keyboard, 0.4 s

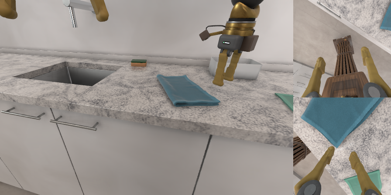R 237 136 390, 2 100 5, 81 -5 58, 44. L -122 -19 226, 0 100 0, 86 0 52, 100. Camera 1206, 0 47 88, 100 -1 0

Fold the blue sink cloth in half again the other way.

R> a29 r10 w3 i1 q17 l1
